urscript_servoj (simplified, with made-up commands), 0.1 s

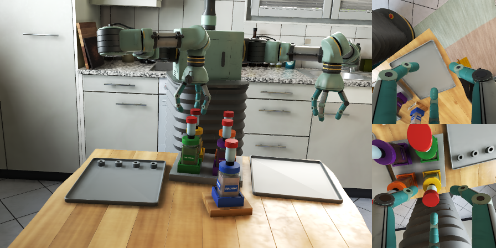R joints 97 35 -87 129 -117 112 23, 346 -119 214, 0 0 -100, -82 -57 0, 74, tips 0 -45 146, 39 22 146, -39 23 146. L joints 90 60 -80 107 -130 124 80, 441 334 209, 0 0 -100, 27 96 0, 69, tips 0 43 147, 37 -21 146, -37 -21 146. Torso joints 333. Base. Camera 1587 -380 525, -94 18 -28, 18 98 4
right: servoj([1.6928, 0.6024, -1.5104, 2.2510, -2.0433, 1.9617, 0.4077])
right: rq_move(122)
right: set_thumb([0.000, -0.045, 0.146])
right: set_index([0.039, 0.022, 0.146])
right: set_middle([-0.039, 0.023, 0.146])
left: servoj([1.5670, 1.0385, -1.3997, 1.8748, -2.2683, 2.1607, 1.3895])
left: rq_move(131)
left: set_thumb([0.000, 0.043, 0.147])
left: set_index([0.037, -0.021, 0.146])
left: set_middle([-0.037, -0.021, 0.146])
set_torso([0.333])
set_base([0.000, 0.000, 0.0000])

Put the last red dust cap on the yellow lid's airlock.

right: servoj([1.7670, 0.7745, -1.4884, 2.3165, -1.9723, 2.0033, 0.2866])
right: rq_move(121)
right: set_index([0.040, 0.023, 0.146])
left: servoj([1.5674, 1.0382, -1.3995, 1.8766, -2.2687, 2.1614, 1.3911])
left: rq_move(129)
left: set_index([0.037, -0.022, 0.146])
set_base([0.000, 0.000, 0.0001])
